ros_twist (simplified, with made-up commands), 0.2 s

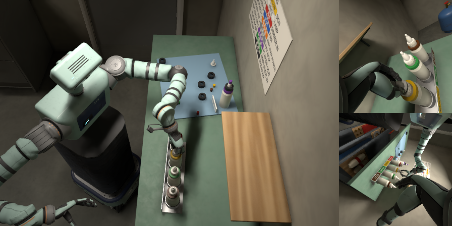R 406 -378 247, 84 9 -53, -10 99 0, 81, tips 13 -10 103, 18 89 104, 3 90 105. L 536 57 200, 0 0 -100, -96 28 0, 13, tips 12 -25 104, 20 -50 105, 6 -52 106. Base. Camera 792 -420 1306, -29 47 -83, 85 53 0

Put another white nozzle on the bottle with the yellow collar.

right_twist: {linear: {x: 0.000, y: 0.000, z: 0.000}, angular: {x: 0.00, y: 0.00, z: 0.00}}
right_gripper: {position: 0.081}
right_thumb: {thumb_x: 0.000, thumb_y: 0.000, thumb_z: 0.000}
right_index: {index_x: 0.000, index_y: 0.000, index_z: 0.000}
right_middle: {middle_x: 0.000, middle_y: 0.000, middle_z: 0.000}
left_twist: {linear: {x: -0.002, y: -0.004, z: -0.023}, angular: {x: 0.00, y: 0.00, z: 0.00}}
left_gripper: {position: 0.000}
left_thumb: {thumb_x: 0.000, thumb_y: 0.000, thumb_z: 0.000}
left_index: {index_x: 0.000, index_y: 0.000, index_z: 0.000}
left_middle: {middle_x: 0.000, middle_y: 0.000, middle_z: 0.000}
cmd_vel: {linear: {x: 0.000, y: 0.000}, angular: {z: 0.00}}
